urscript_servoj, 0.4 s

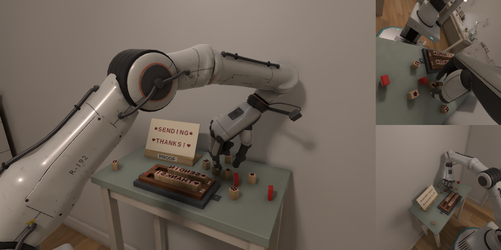R joints 3 42 59 -32 141 144, 628 45 872, 8 18 -98, -92 40 -1, 19, tips 22 38 177, 22 94 179, 9 61 105, -14 57 94, -30 55 84. Torso joints 352. Base. Camera 115 -397 1238, 60 73 -33, 77 -64 -3
servoj([0.0529, 0.7358, 1.0380, -0.5666, 2.4621, 2.5049])
rq_move(220)
set_thumb([0.022, 0.038, 0.177])
set_index([0.022, 0.094, 0.179])
set_middle([0.009, 0.061, 0.105])
set_ring([-0.014, 0.057, 0.094])
set_little([-0.030, 0.055, 0.084])
set_torso([0.352])
set_base([0.000, 0.000, 0.0000])

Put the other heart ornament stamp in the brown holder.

servoj([0.0536, 0.7391, 1.0555, -0.5399, 2.4225, 2.5250])
rq_move(224)
set_thumb([0.022, 0.040, 0.177])
set_index([0.022, 0.091, 0.179])
set_middle([0.009, 0.062, 0.105])
set_ring([-0.014, 0.058, 0.093])
